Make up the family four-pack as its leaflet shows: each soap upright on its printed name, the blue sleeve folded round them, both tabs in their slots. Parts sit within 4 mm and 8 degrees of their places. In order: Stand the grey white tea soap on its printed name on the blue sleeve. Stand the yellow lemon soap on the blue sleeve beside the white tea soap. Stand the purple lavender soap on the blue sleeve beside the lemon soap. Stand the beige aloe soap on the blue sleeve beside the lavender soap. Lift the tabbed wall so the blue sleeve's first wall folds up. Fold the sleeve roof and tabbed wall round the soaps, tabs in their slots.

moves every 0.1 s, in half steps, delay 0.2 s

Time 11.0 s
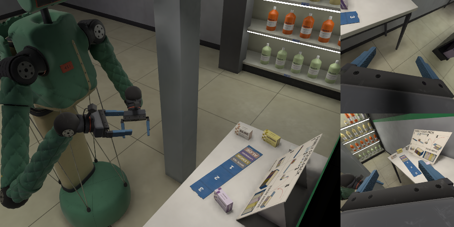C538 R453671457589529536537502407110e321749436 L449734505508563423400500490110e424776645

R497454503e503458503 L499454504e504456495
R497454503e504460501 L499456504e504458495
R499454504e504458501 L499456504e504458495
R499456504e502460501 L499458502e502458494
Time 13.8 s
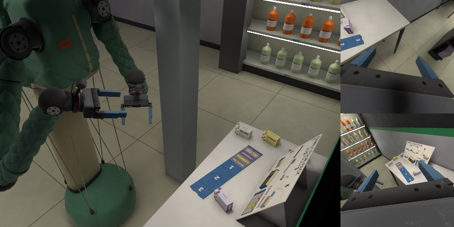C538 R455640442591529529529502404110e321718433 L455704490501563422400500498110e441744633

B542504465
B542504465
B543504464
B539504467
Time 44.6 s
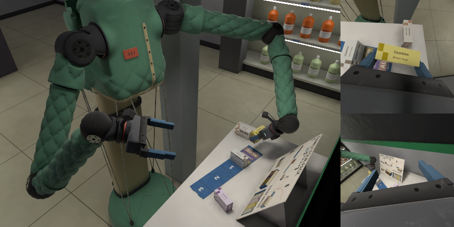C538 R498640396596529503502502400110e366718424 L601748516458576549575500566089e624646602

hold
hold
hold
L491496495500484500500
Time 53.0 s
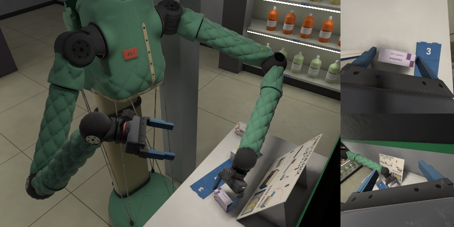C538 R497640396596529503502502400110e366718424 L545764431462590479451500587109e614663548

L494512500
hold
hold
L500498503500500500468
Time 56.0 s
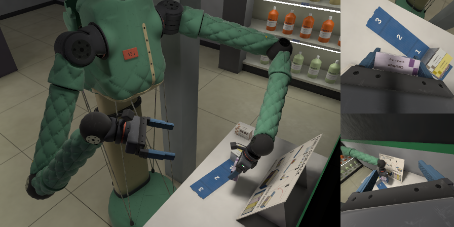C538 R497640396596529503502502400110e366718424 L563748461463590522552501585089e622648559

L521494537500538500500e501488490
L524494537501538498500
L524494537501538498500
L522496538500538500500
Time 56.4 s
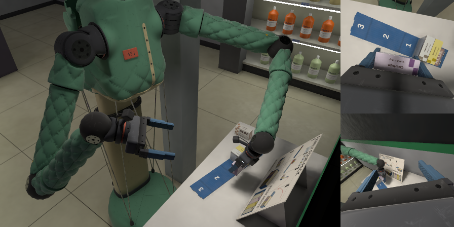C538 R498640396596529503502502400110e366718424 L568747468470590531574501567089e622645560

L521496534500534500500
L514496523500522500500
hold
hold
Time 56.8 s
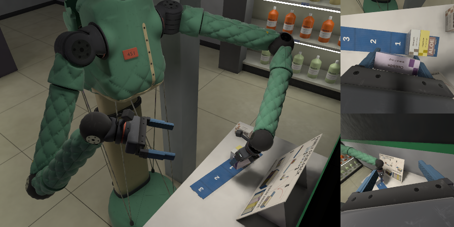C538 R497640396596529503502502400110e366718424 L572747475478590538587501549089e623643562

hold
hold
hold
L499498502
hold
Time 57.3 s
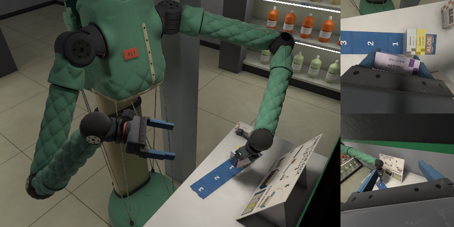C538 R498640396596529503502502400110e366718424 L573747476480590539589501545089e623643562

hold
L499496502
hold
L500496506500502500500
L510498516500516500500
L518498529498530499500e501490496
L522498535498536499500e503484497
L524496537501538498500
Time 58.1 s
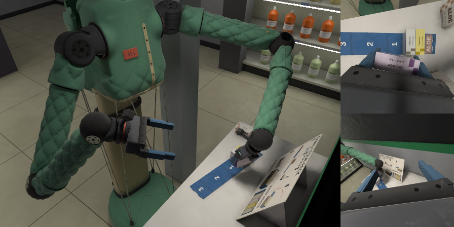C538 R498640396596529503502502400110e366718424 L574747477483590540592501538089e624642563

L524498537501538498500
L524500534500538500500
L525502535500538500500
L525500535500538500500
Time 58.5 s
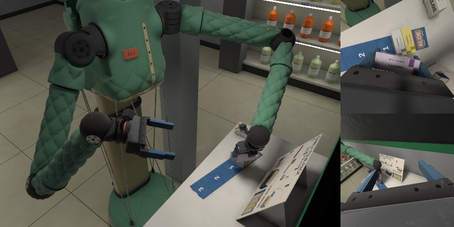C538 R497640396596529503502502400110e366718424 L579747484495590543599500512089e625639565

L522500535500538500500
L524500534500538500500e503486508
L522502532501536498500e503486505
L523502531501538498500e504488511
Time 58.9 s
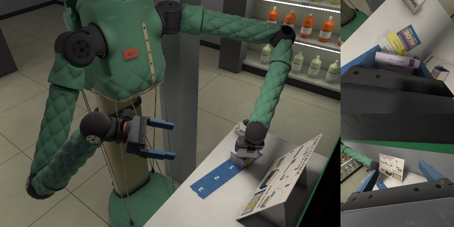C538 R498640396596529503502502400110e366718424 L584748490505590543599501487089e625637569

L522504532500538500500e502492513
L522502532500538500500e504486517
L524504534500538500500
L522502530498536499500
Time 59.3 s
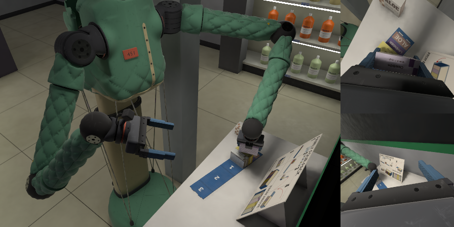C538 R498640396596529503502502400110e366718424 L589749498518590539590500457089e627633574

L521504531498536499500
L518504529500534500500
L516504524500528500500
L514502520500524500500
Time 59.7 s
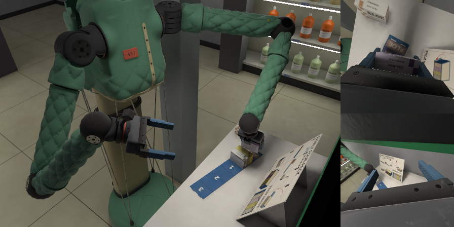C538 R498640396596529503502502400110e366718424 L594750504528590533576500435089e627631580

L512500516500520500500
L508500512501516498500e499510513
Le499514507
hold
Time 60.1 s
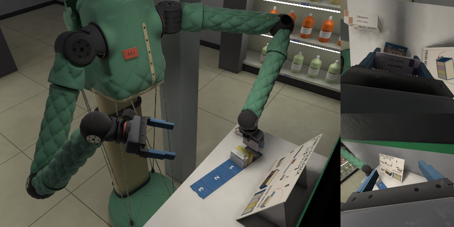C538 R498640396596529503502502400110e366718424 L597751507533590527564500423089e627630585

hold
hold
hold
L493516499
L487536494497500500500
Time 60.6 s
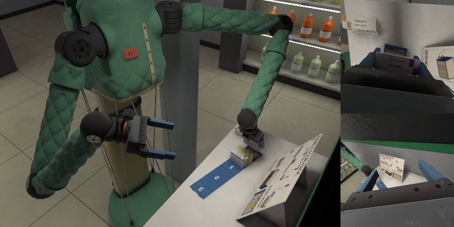C538 R498640396596529503502502400110e366718424 L598752508534590527562500421089e627631586

L484548491e494532461
L484546488e494528455
L485542490
L488534492
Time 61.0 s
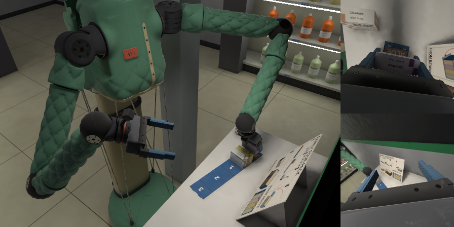C538 R498640396596529503502502400110e366718424 L595760507534590526562500422089e626636580

L490524496
L493516499
hold
L499500502500500500515
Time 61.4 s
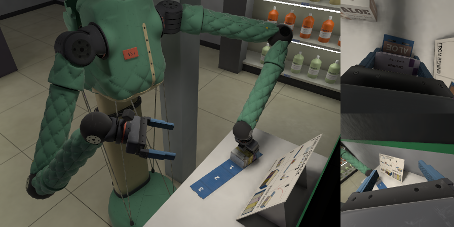C538 R498640396596529503502502400110e366718424 L593767505534590526562500422089e626640577

hold
hold
hold
hold
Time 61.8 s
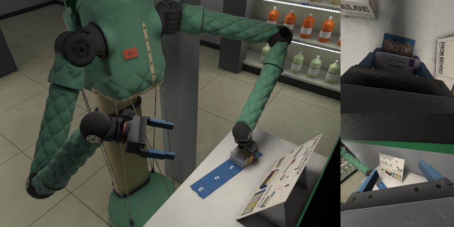C538 R498640396596529503502502400110e366718424 L593768505534590527562500422104e625641576

hold
L496474499500502500500
L494450498501504498500
L493426496
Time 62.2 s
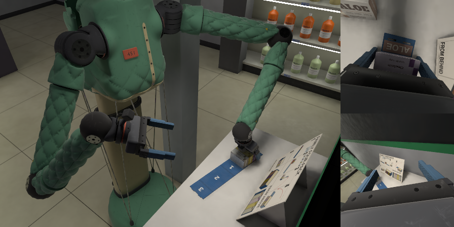C538 R498640396596529503502502400110e366718424 L593766505534590526562500421104e626640577

L489416506501498498506e506458508
L488422538505494494500
L484446573511488488500
L484478595514486483500
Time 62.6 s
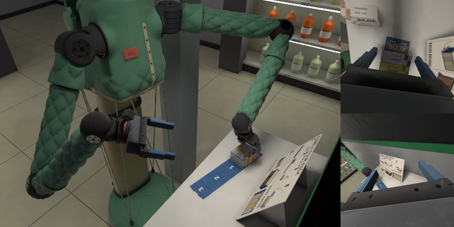C538 R498640396596529503502502400110e366718424 L591752505535590527562499421104e627634579

L488500599516486485500
L491516593515486486500e498516514
L491520577512486489500e498516506
L490520560511490491500
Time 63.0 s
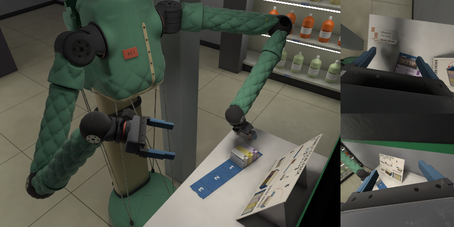C538 R498640396596529503502502400110e366718424 L589749526542582540570500428110e627633588

L492516546508492494500
L495508527504496495500
hold
hold
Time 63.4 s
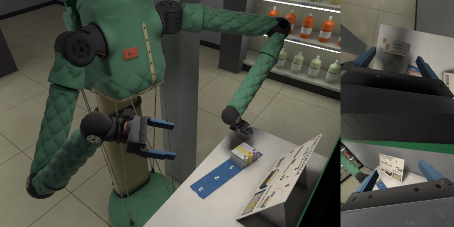C538 R498640396596529503502502400110e366718424 L587753536543577547574500432110e627636590

hold
hold
L505514510
L512532516e495526512
L516542522e492540525
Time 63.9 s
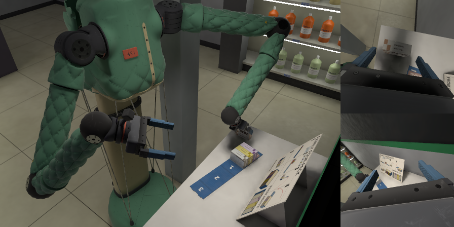C538 R498640396596529503502502400110e366718424 L587753536543577547574500432110e627636590

L514542523e493534520
L516538522500500500500e494526510
L512530516e497514500
L509524514e496516502
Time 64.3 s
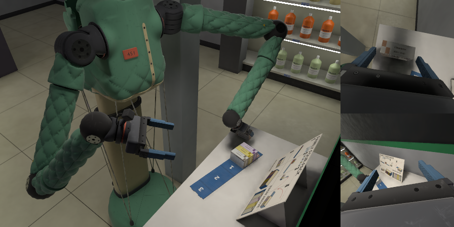C538 R498640396596529503502502400110e366718424 L591762540543577547574500432110e625643595

L506518508e495520506
L502508507e496514505
L499500504e498506499
hold
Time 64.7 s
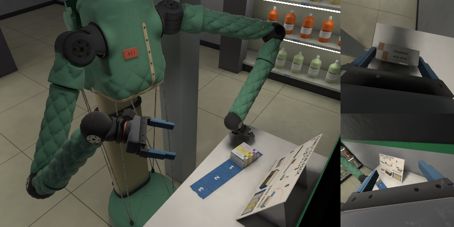C538 R498640396596529503502502400110e366718424 L593768543543577548574501432110e624646597

L497498500500500500466
hold
hold
hold
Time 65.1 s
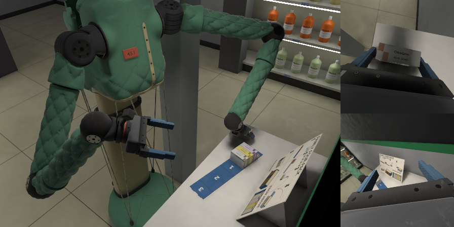C538 R498640396596529503502502400110e366718424 L593768543543577548574500432099e624646598

hold
hold
L495476496
L491452492498498499500
L488436487498490499500
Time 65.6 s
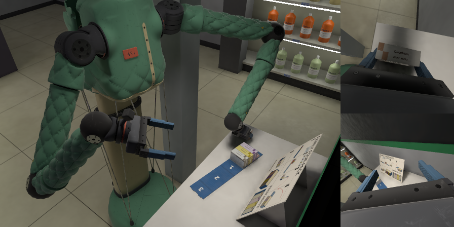C538 R498640396596529503502502400110e366718424 L593768543543577548574500432089e624646598

L486434485501482498500
L491450486501474498500
L495470490500466500500e502492489
L499484492500462500500e501500490
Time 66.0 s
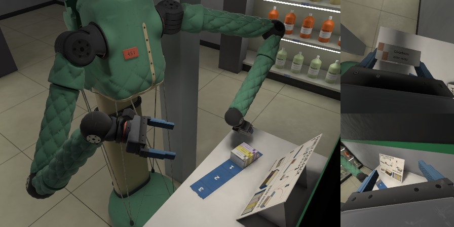C538 R498640396596529503502502400110e366718424 L591755540539577551579500439089e625641600

L501490493500462500500e500504494
L500492494500462500500
L498490493500462500500
L498492493500462500500
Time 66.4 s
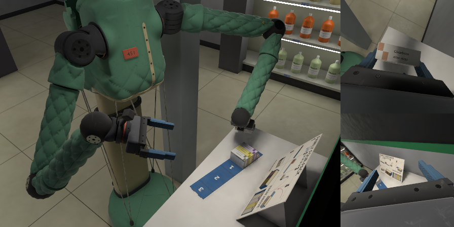C538 R498640396596529503502502400110e366718424 L591753538526577559591500460089e625641600

L499492492500462500500
L499492492500462500500
L499492492500464500500
L501492490500462500500e501498498
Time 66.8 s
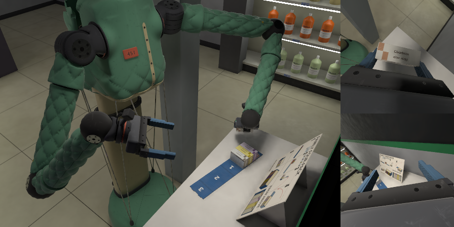C538 R498640396596529503502502400110e366718424 L591751536509577564599500487089e625642602

L498494490500462500500
L499494489500462500500
L498494490500464500500
L499494489500462500500
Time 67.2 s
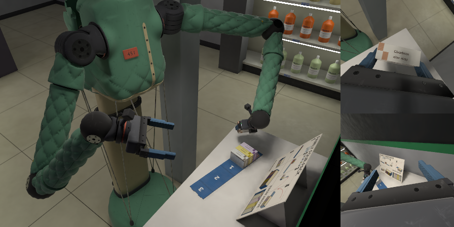C538 R498640396596529503502502400110e366718424 L591750534489576563598500518089e624642604

L499494489499462502500
L499494489500462500500
L501494487498462499500
L501494487498464499500
